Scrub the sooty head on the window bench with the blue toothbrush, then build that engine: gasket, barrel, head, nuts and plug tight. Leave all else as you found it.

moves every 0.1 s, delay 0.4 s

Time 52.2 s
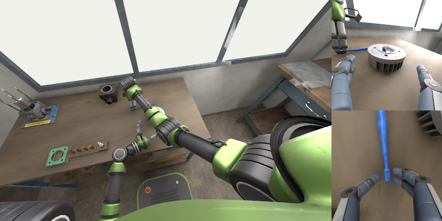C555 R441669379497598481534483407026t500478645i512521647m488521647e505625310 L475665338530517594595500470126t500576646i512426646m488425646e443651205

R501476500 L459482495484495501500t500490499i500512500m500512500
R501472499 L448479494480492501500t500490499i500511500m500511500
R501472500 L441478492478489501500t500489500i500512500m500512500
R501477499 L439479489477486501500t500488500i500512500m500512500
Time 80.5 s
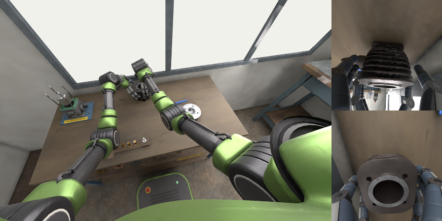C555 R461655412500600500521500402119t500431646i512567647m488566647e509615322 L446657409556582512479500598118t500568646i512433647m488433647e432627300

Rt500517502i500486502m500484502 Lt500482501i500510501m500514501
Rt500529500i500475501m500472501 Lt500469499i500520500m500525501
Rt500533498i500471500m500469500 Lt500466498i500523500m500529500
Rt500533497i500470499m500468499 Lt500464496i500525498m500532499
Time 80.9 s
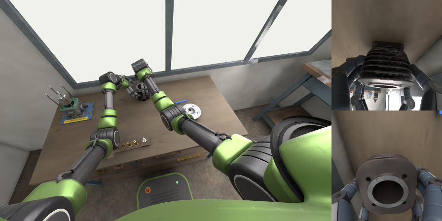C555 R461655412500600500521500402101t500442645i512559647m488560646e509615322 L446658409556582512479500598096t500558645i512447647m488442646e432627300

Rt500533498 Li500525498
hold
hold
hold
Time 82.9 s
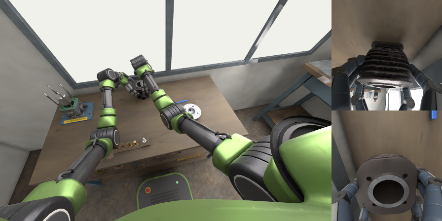C555 R461648411500600499521499402097t500444646i512558647m488558647e509613323 L446650408556582512478500598093t500555645i512448647m488442646e432626301

hold
R500484498 L501486498
R500472498 L501474498
R500458499 L501460498
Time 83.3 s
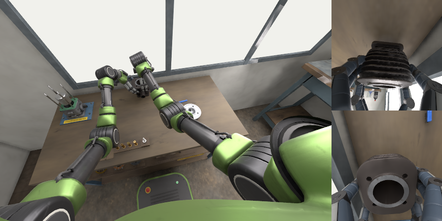C555 R461645411500600499521499402097t500444646i512558647m488558647e509612323 L446648408556582512478500598093t500555645i512448647m488442646e432625301

R500449498 L501451498
R500443499 L501445498
R501441498 L501444498
R501441499 L501443499
R501441498 L501443498
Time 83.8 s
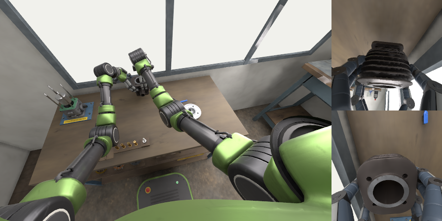C555 R461637411500600499521499402097t500444646i512558647m488558647e508609324 L446640408556582512478500598093t500555645i512448647m488442646e431623303

R500441498 L501443498
R500441498 L501443498
R501442498 L501444498
R501443498 L502446498
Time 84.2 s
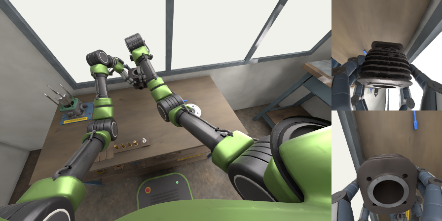C555 R461619411500600500521499402097t500444646i512558647m488558647e505600328 L446622408556582513478500598093t500555645i512448647m488442646e431616309

R501450498 L502452497
R501458497 L502461497
R501473497 L501475497
R501484498
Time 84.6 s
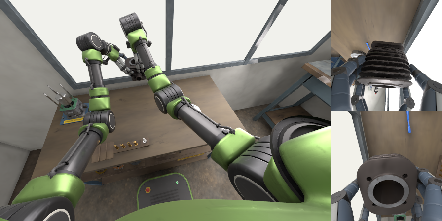C555 R461601412500600500521499402097t500444646i512558647m488558647e503589332 L445603408556582513478500598093t500555645i512448647m488442646e430606314

L501494498
hold
hold
hold
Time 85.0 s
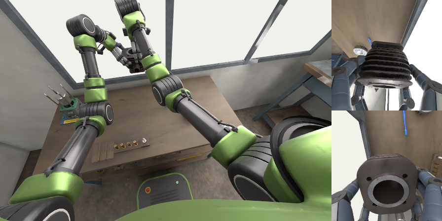C555 R461589412500600500521500402097t500444646i512558647m488558647e502582333 L446592408556582513478500598093t500555645i512448647m488442646e429600317

B500504500
B499512500
R499495497 L500497497 B498521500
B498530500
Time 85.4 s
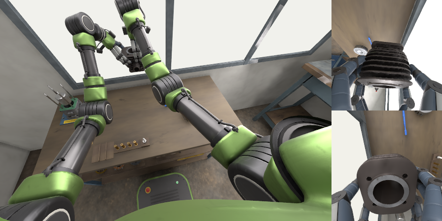C555 R461589412500600499521499402097t500444646i512558647m488558647e502582333 L446592408556582513478500598093t500555645i512448647m488442646e429600317

B498537501
B497544501
B496550500
B496556500
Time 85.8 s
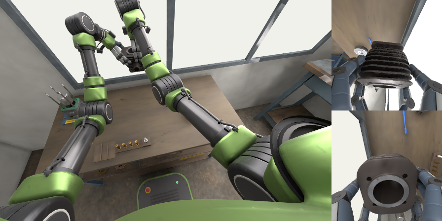C555 R460589411500600499521499402097t500444646i512558647m488558647e500582333 L445592408556582512478500598092t500555645i512448647m488442646e428600317

B496560500
B496564500
B495566500
B495568501
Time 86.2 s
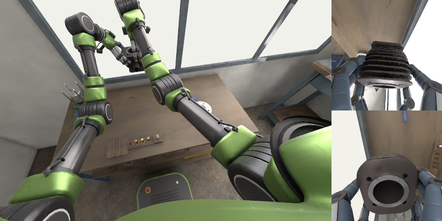C555 R461589411500600499521499402097t500444646i512558647m488558647e501582333 L445592408556582513478500598092t500555645i512448647m488442646e429600317

B495568501
B496567501
B496564500
Ri500471499m500470499 B496561500
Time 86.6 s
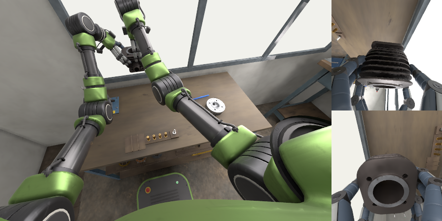C555 R461589412500600499521499402097t500444646i512558647m488558647e498582332 L446592408556582513478500598092t500555645i512448647m488442646e426600316

B495557500
B496552501
B497546500
B497539500
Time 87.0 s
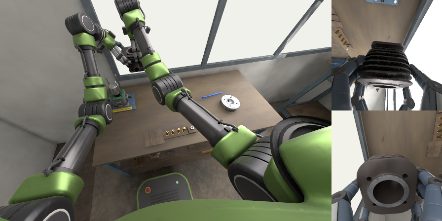C555 R461589412501600500521499402097t500444646i512558647m488558647e503582333 L446592408556582513478500598092t500555645i512448647m488442646e430600317

B498531500
B498523500
B499515500
hold
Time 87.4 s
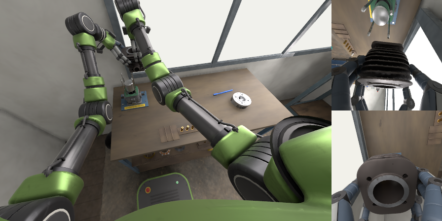C555 R461589412501600500521500402097t500444646i512558647m488558647e501582333 L446592408556582513478500598093t500555645i512448647m488442646e428600317

hold
hold
hold
hold
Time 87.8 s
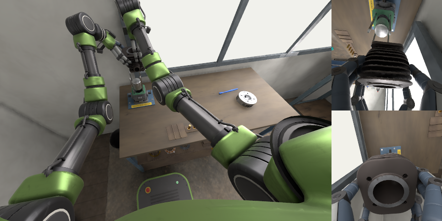C555 R461589412500600500521500402097t500444646i512558647m488558647e503582334 L446592408556582513478500598092t500555645i512448647m488442646e431600317

hold
R496495489 L495496489500500500500
R492495481500500500500 L491496481
R489496475 L488497475
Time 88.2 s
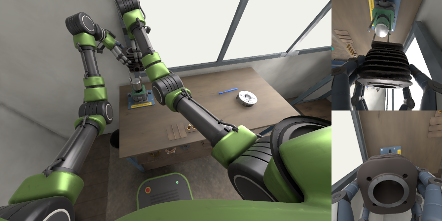C555 R461589412500600500521499402097t500444646i512558647m488558647e501582333 L445592408556582513478500598092t500555645i512448647m488442646e429600317

R488495475 L487497475
R491495482 L491497482
L496497490
hold
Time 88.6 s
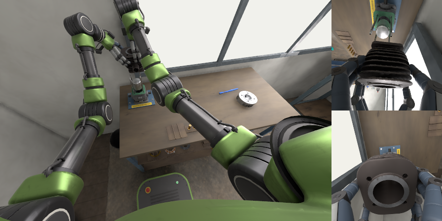C555 R459589408500600499521499402097t500444646i512558647m488558647e500585331 L444592405556582513478500598092t500555645i512448647m488442646e428603315

hold
R502495498
hold
R502498497 L501499497
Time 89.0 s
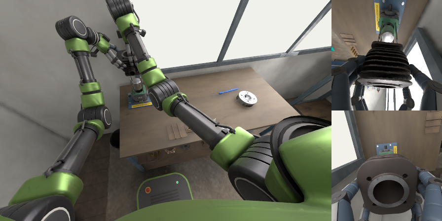C555 R456589404500600499521499402097t500444646i512558647m488558647e499586330 L441592400556582513478500598092t500555645i512448647m488442646e427606314

R502502498 L502503498
R503506499 L503508498
R504508499500499500500 L503509499
R503508499 L503509498499500500500
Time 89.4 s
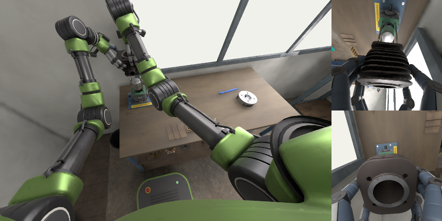C555 R456589403500600499521499402097t500444646i512558647m488558647e499586330 L441592400556582513478500598092t500555645i512448647m488442646e426606314

R503506498 L502507498
R502503497 L502505497500500500500
R502502497 L501503497
hold
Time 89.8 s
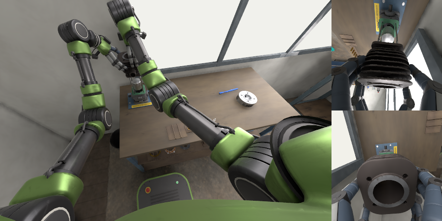C555 R456594404500600499521499402097t500444646i512558647m488558647e499589329 L441596400556582512478500598092t500555645i512448647m488442646e427608313

R501497498 L501498498
hold
hold
hold
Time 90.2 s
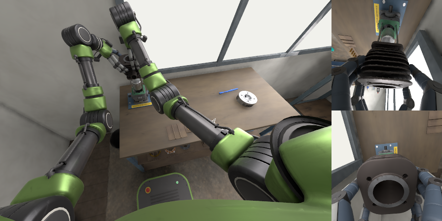C555 R457596404500600499521499402097t500444646i512558647m488558647e500592329 L441599400556582513478500597092t500554645i512448647m488442646e427610312

hold
hold
R502494497
hold
hold
R502495497
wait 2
R502501497 L501503498
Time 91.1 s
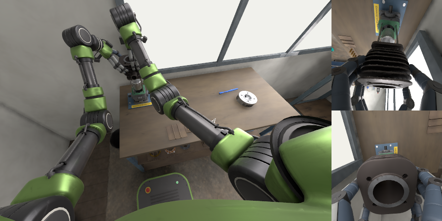C555 R457596404500600499521499402097t500444646i512558647m488558647e500592329 L441599400556582513478500597092t500554645i512448647m488442646e427610312

R502509497 L501510498
R502517498 L500519498
R501522498 L500524498
R501523498 L500524498
R502521497 L501522498
R502520497 L501521498
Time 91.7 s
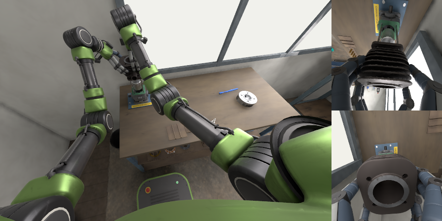C555 R457599404500600499521499402097t500444646i512558647m488558647e500594328 L441602400556582513478500597092t500554645i512448647m488442646e428612310

R502521497 L501522498
R502524497 L501526498t500466497i500524498m500534498
R502528497 L501530498
R502529498 L501531498
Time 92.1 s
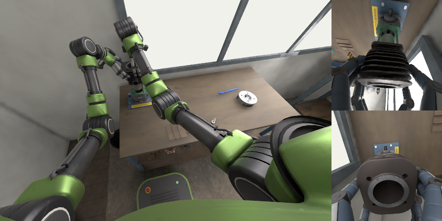C555 R457609404500600499521499402097t500443646i512558647m488558647e502600326 L441611400556582513478500597092t500554645i512448647m488442646e428617307

R502527497 L501529497
R502521497 L501522497
R502515497 L501516497
R502508497 L501510498
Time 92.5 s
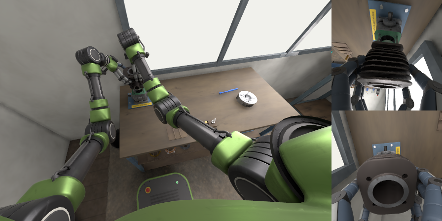C555 R457619404500600499521499402097t500443646i512557647m488558647e504606324 L441622400556582513478500597092t500554645i512448647m488442646e429622303

R502504498 L501506498
R502500498
hold
hold
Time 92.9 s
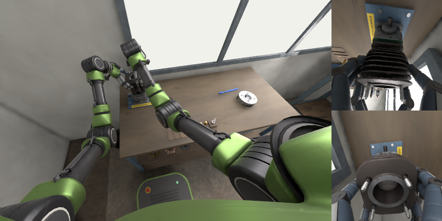C555 R457628404500600499521499402097t500443646i512557647m488558647e505610322 L441631400556582513477500597092t500554645i512448647m488442646e430626300

R502499498t500518501i500486501m500485501 L502500498t500482500i500512500m500517501
Rt500501500i500500501m500500501 Lt500500501i500500501m500500501
Rt500499500i500501500m500501500 Lt500501500i500499500m500499500
Rt500498500i500502500m500503500 Lt500502500i500497500m500497500
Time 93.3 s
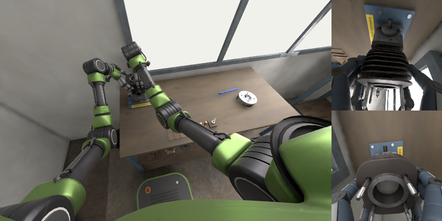C555 R457630404500600499521499402097t500443646i512557647m488558647e505610322 L441632401556582513477500597092t500554645i512448647m488442646e429626300

R502500498t500497501i500503500m500503500 Lt500502500i500496500m500496500
Rt500492500i500508500m500507500 Lt500508500i500491500m500493500
Rt500490500m500507500 Lt500513500i500487500m500490500
Rt500493500 Lm500495500
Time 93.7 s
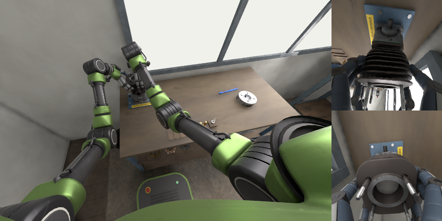C555 R457629404500600499521499402104t500439645i512560647m488560647e505610323 L441632401556582513478500597098t500558645i512446647m488440647e429626301

Rt500498500 Lt500504500m500499500
Rt500501500 Lm500502500
hold
Rt500501500
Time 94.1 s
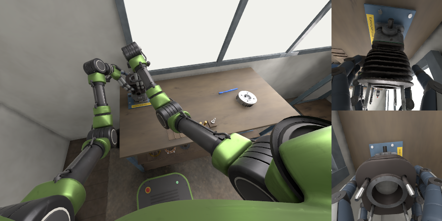C555 R457630404500600499522499402121t500430645i512567647m488568647e505611323 L441632401556582512478500598120t500570645i512434647m488431647e429626301

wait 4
R501499500 L502498499
hold
R501499500
hold
hold
R501491499 L496493498
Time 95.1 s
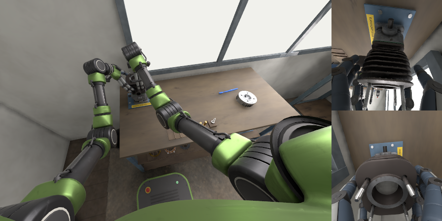C555 R457630404500600499522499402119t500431646i512568647m488568647e505610323 L441632401556582512478500598120t500569645i512432647m488433647e429626301

R501482499 L491485497
R501471499 L485476496
R501465499 L481470495
R501460499 L479466494
R501460499 L479467494
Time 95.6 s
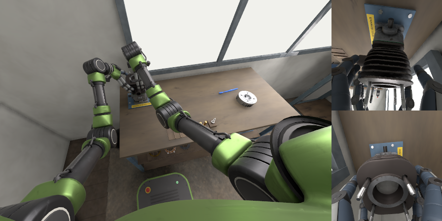C555 R457627404500600499522499402119t500431646i512568647m488568647e504609323 L440630401556582512478500598120t500569645i512432647m488433647e429625301

R501464499 L482470494
R501472499 L486476495
R501482499 L492485497
L497493498
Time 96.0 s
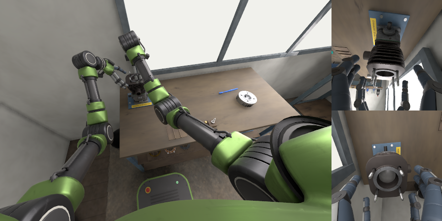C555 R457613404500600499522499402119t500431646i512568647m488568647e503603326 L432619399556582513478500597120t500569645i512432647m488433647e424621304

hold
hold
hold
Rt500498499i500502499m500501499
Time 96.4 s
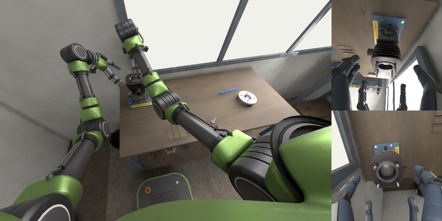C555 R457607405500600499522499402119t500431646i512568647m488568647e501599328 L429614398556582512478500598120t500569645i512432647m488433647e422618306

Rt500489496i500511496m500511496
Rt500477490i500523490m500523490
Rt500471485i500529485m500529485
Rt500477485i500524485m500524485
Rm500513490
hold
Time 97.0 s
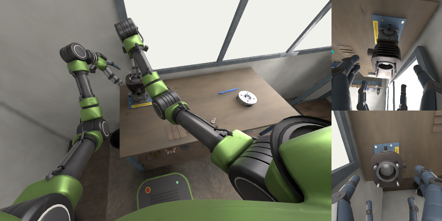C555 R457607404500600499522499402126t500420642i512578643m488579643e501599328 L429614398556582512478500598120t500569645i512432647m488433647e422618306

hold
Rm500503498
R507500498497503503500t500509506i500490506m500494503
R518503498493507507500t500513509i500487508m500489507
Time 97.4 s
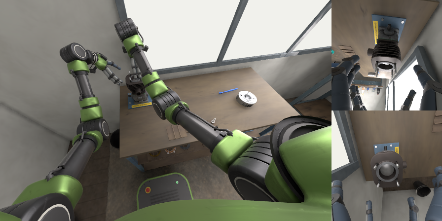C555 R457607404500600499522499402126t500398628i512601629m488600630e501599328 L429614398556582512478500598120t500569645i512432647m488433647e422618306

R534507499488513512500t500503502i500498501m500497502
R547512499483517516500t500511507i500492505m500490506
R556513498479521520500t500504503i500496502m500497502
R561515497478522521500i500497502
R563515496478523522500i500499501m500499501
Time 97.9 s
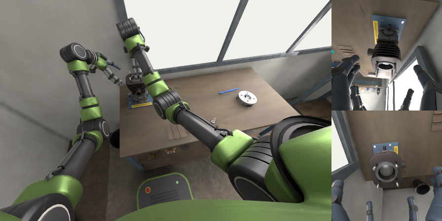C555 R460608404496600495517495402126t500407634i512592635m488593635e506600330 L429614398556582512478500598120t500569645i512432647m488433647e422618306

R563515495478523522500
R563515494478524522500
R563515493478524521500
R563516492478524521500
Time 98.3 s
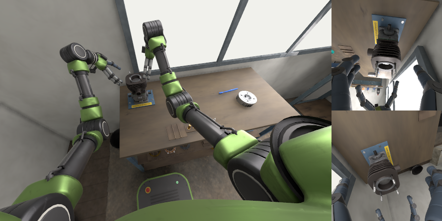C555 R480614403465590474494470405126t500411637i512589637m488589637e523608333 L429614398556582512478500598120t500569645i512432647m488433647e421618306

R563516492478524521500
R563516491479524522500
R563516490479524522500
R562516489480524521500
